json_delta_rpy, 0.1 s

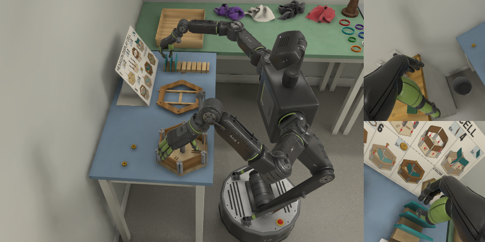R 527 -618 973, -1 1 -100, 98 -18 -1, 16, tips 15 31 125, 24 62 126, 6 62 125, -10 40 66, -22 39 59. L 523 339 1287, -1 0 -100, -100 0 1, 96, tips 15 12 123, 21 -106 124, 4 -106 125, -13 -107 122, -28 -104 102. Base. Camera 549 1027 2207, -4 -67 -75, -100 9 -3

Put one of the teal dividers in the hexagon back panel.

{"right": {"position": {"x": 3.0, "y": -10.5, "z": -6.4}, "grip": 0.17}}
